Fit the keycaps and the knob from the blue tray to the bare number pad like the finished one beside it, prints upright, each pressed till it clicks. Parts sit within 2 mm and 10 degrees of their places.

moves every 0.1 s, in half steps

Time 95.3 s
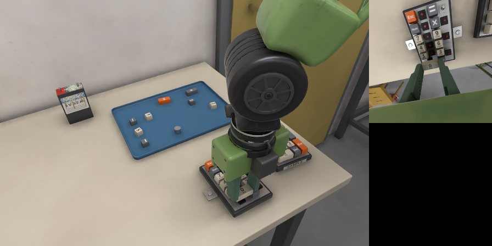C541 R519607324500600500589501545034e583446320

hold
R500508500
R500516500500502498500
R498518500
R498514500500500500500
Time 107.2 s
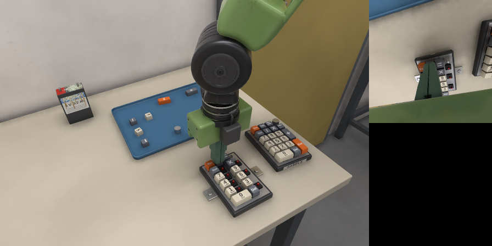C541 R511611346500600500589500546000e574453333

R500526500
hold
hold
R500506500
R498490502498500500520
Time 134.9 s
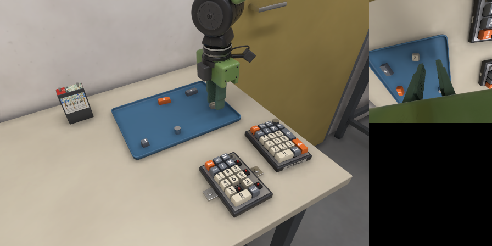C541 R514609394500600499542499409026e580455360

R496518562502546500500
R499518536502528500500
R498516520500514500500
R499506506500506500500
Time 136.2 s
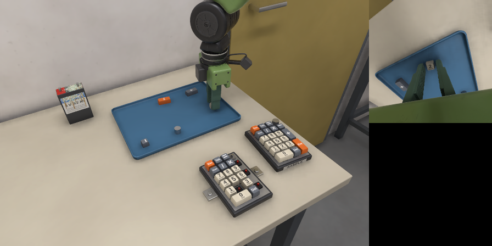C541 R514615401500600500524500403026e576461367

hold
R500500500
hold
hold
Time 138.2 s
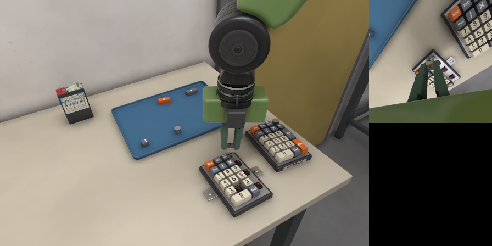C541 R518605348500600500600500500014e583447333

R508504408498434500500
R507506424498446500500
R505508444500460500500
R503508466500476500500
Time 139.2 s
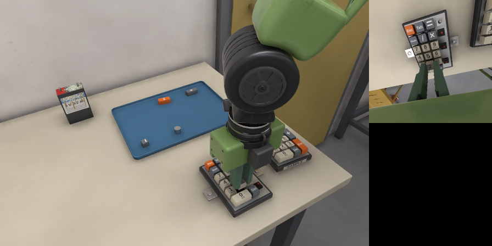C541 R519607329500600500589500545014e582447323

hold
R500508500
R500516500
R500518500
R500512500
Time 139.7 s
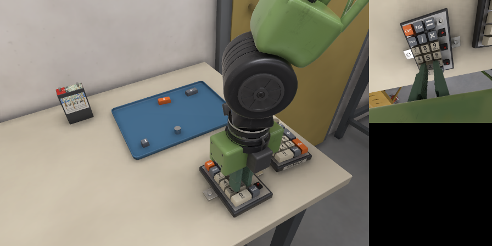C541 R519610329500600500589500545014e580448323

R500506500
hold
R500502500
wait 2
R500500500
R500498500500500500510
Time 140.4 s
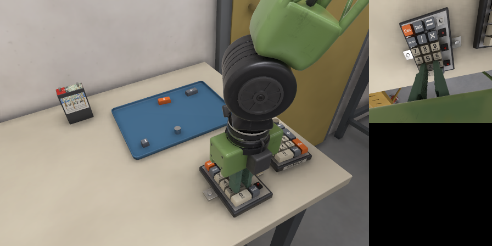C541 R519611329500600500589500545015e579449323

R500498500500500500507
hold
hold
hold
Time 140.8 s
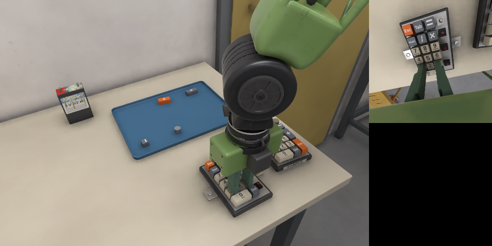C541 R519610329500600500589500545021e580448323

R500496500
R500492500500500500478
hold
hold
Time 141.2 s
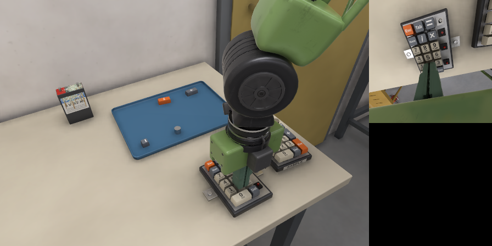C541 R519609329500600500589500545000e580448323

hold
hold
R500506500
R500512500
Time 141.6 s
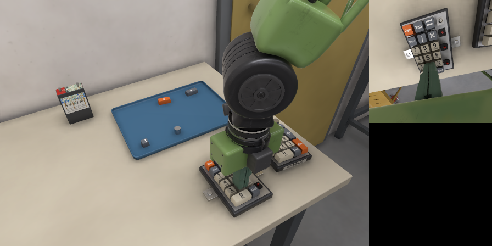C541 R519610329500600500589500545000e580448323

R500516500
R500516500
R500520500
R500524500
R500526500
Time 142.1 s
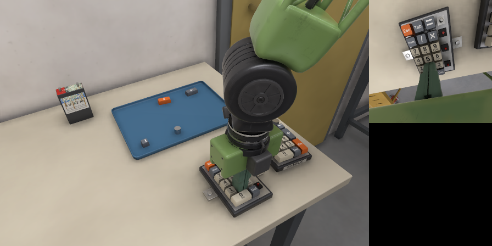C541 R519611329499600500589500545000e578449323

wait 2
R500506500
R498488502498502498520
R488478510500512500500
R473474521500524500500
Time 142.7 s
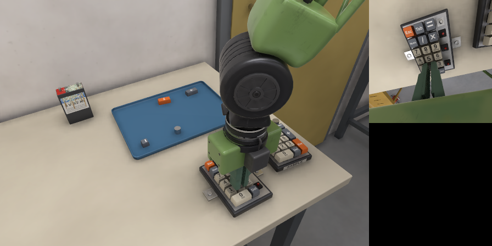C541 R518609330500600500591500541012e580448324

R452486535500540500500
R435496548500556500500
R426500555500566500500
R423500558500570500500
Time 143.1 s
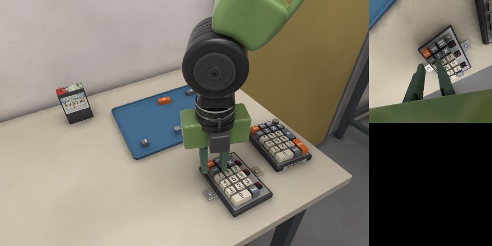C541 R506607339500600500600500504026e575452329

R421502558500570500500
R423502558502570502500
R423500558502568502500
R423500560500568500500
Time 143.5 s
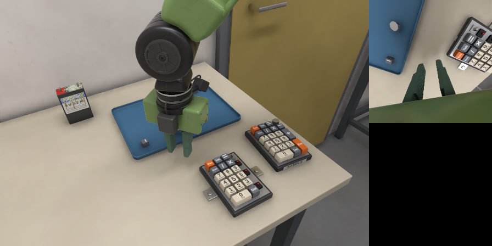C541 R489607352500600500588500453026e566459336

R421504560500570500500
R424510556502568500500
R438516547502556500500
R454520534500540502500
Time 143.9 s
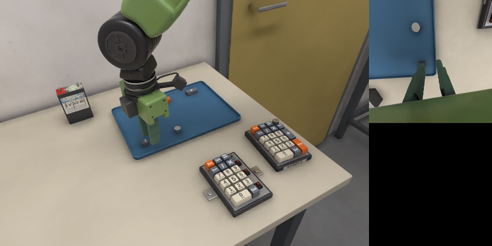C541 R473609364501600500556499417026e556469343

R474518519500524502500
R486514509502512502500
R493508503502506500500
hold
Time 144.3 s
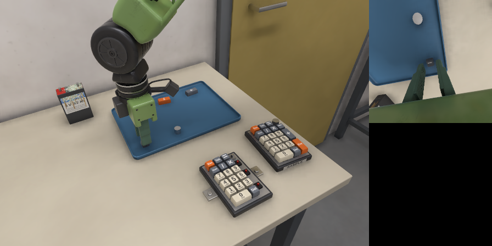C541 R469612367500600500545500411026e553472345

hold
hold
hold
R502512500
R502522500500498500500
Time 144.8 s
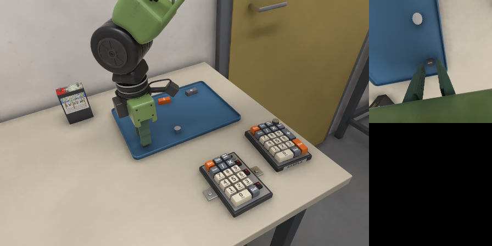C541 R469613367500600500545500411026e553473345

R500518502
R498506500500500500474
hold
R500502500
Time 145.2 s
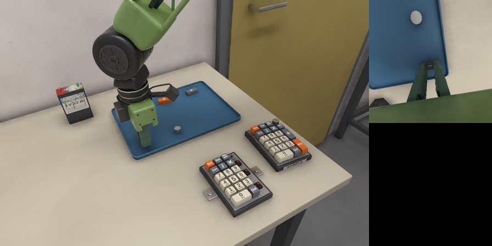C541 R469615367500600500546500411015e552474345

hold
R500500500
R500492500
R502482500500498500500
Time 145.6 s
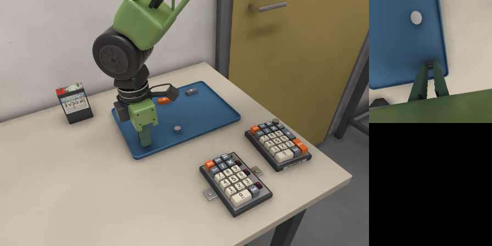C541 R469615367500600500546500411014e552474345

R513472495500488500500
R527466489500476500500
R549464479500458500500
R568470475500444500500
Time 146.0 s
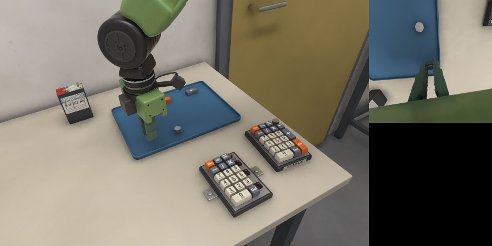C541 R475608364500600500561500421014e558467343

R577480471500436500500
R580492469498432500500
R580500467498430498500
R582500467500430498500
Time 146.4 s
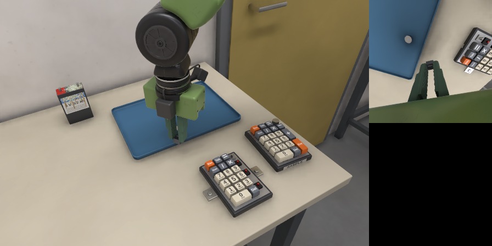C541 R492606358500600500592500460014e569458339

R582500467500430500500
R582500467500430500500
R582500467500430498500
R578502469500432498500
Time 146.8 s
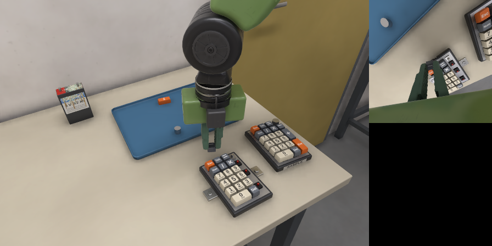C541 R510606351500600500599500512014e579450335

R564506476500446498500
R546508483498460500500
R529508489498474500500
R515506495500488500500
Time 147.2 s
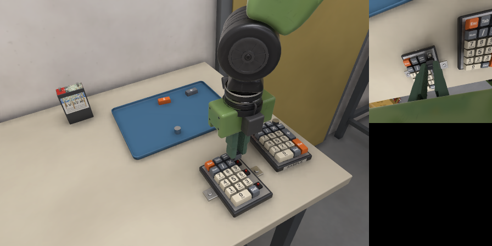C541 R521607346499600500590501543014e583447333

R505504497500496498500
hold
R500500500500500500500
R500500500
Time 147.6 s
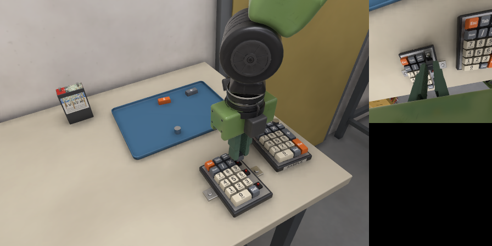C541 R522607346500600500589500545014e583447333

hold
hold
R500508500
R500514500
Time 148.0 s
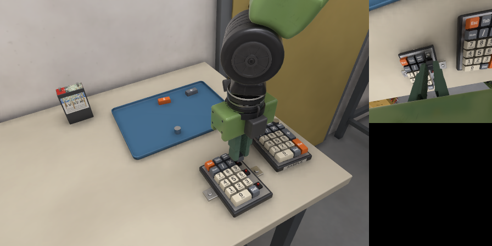C541 R521609346500600500589500545014e583447333

R500514500
R500508498
R500508500
R500508500
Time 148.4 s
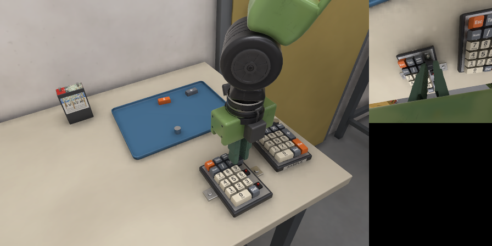C541 R521611346500600500589500545014e581449334

hold
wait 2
R500500500
R500500500500500500510
R500498500500500500507
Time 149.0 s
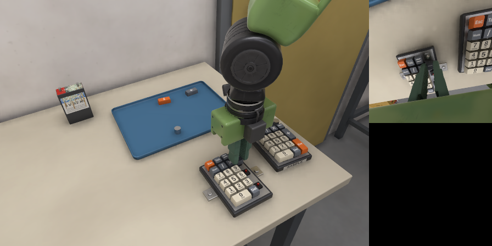C541 R522611346500600500589500545015e581449334

hold
hold
hold
R500496500
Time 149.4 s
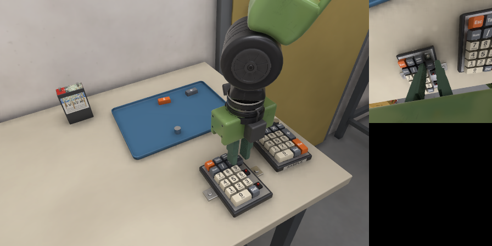C541 R521610346500600500589500545021e581449334

R500492500500500500479
hold
hold
hold
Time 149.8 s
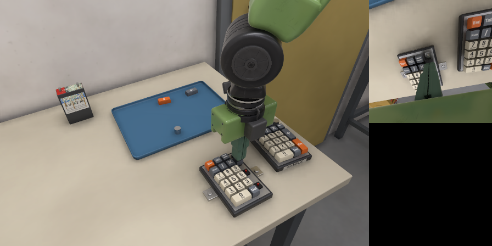C541 R521609346500600500589500545000e582448333

hold
R500506500
R500512500
R498516500
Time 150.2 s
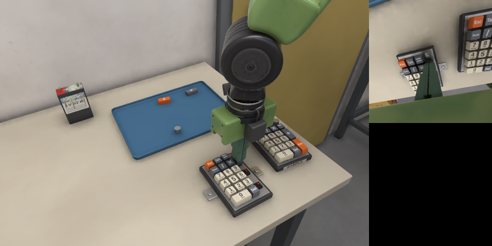C541 R521611346500600500589500545000e581449334

R500516500
R500522500
R500526500
R500526500
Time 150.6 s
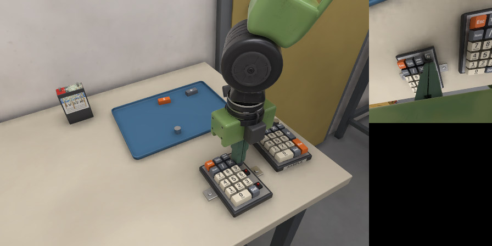C541 R521611346499600500589501545000e580449334

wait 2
R500506500
R500490502500498498520
R495478515500490500500
R489474535500480500500
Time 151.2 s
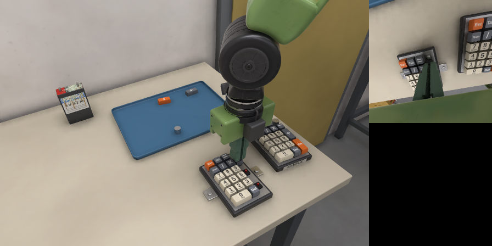C541 R521609347500600500588500548009e582448334

R482484560500464500500
R476496581500450500500
R473500595500442500500
R470500598500438500500
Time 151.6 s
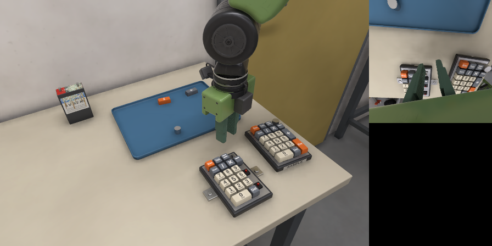C541 R517607361500600500571500570026e581450343

R471502596500438500500
R470502598502438500500
R470500598502438500500
R470500598500438500500
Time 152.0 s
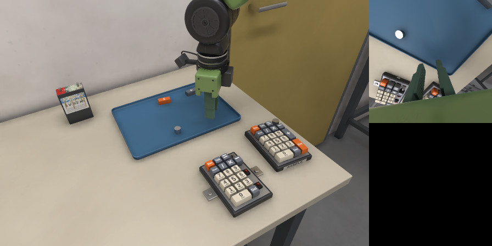C541 R510607385500600500526500597026e578455355

R470502598500440502500
R471502596502440502500
R468504598502438500500
R471508594502440500500
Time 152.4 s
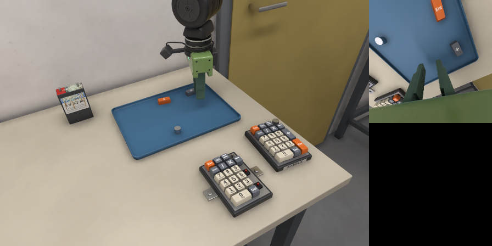C541 R503607406500600500481500598026e574462367

R476516579500450500500
R483520556500464500500
R489520535502478500500
R495514517502488500500
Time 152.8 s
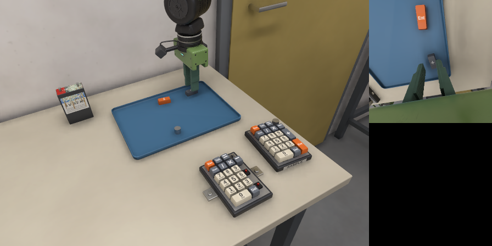C541 R499611419500600500454501589026e571468376

R497506505
hold
hold
hold
